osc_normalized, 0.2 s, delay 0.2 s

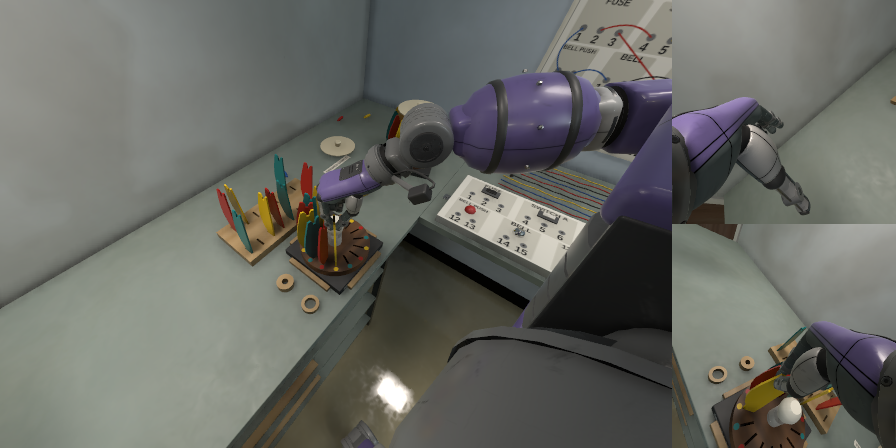R 356 -257 185, 7 7 -100, 73 68 10, 0, tips 16 41 124, 17 54 126, 7 45 63, -10 43 56. L 448 271 412, 0 0 -100, -100 0 0, 96, tips 15 12 123, 21 -106 124, 4 -106 125, -13 -107 122. Base. Head -41 49. Camera 114 -51 557, 49 -42 -76, -65 -76 0

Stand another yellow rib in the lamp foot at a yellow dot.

[0.000, 0.002, -0.018, 0.000, 0.000, 0.000, 1.00, 0.004, 0.008, -0.001, -0.002, -0.009, 0.001, 0.000, 0.000, 0.000, 0.000, 0.000, 0.000, 0.000, 0.000, 0.000, 0.000, 0.000, 0.000, -1.00, 0.000, 0.000, 0.000, 0.000, 0.000, 0.000, 0.000, 0.000, 0.000, 0.000, 0.000, 0.000, 0.000, 0.000, 0.000, 0.000, 0.000]
